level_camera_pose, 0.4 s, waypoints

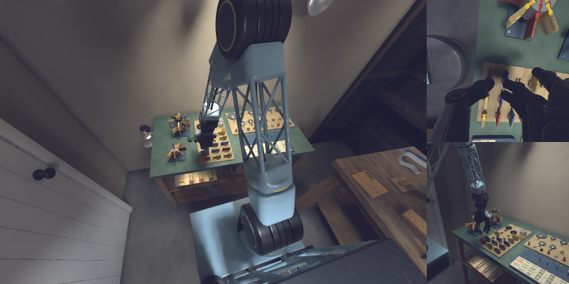R -65 791 559, -15 99 6, -27 -10 96, 17, tips 0 -19 176, 30 79 178, 0 21 178, -30 19 178. Camera 904, 0 79 62, 100 0 0
R484698390485599506473490596017t500500500i500500500m500500500r500500500

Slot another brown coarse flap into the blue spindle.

R491712387486599507484491598017i500501500m500501500
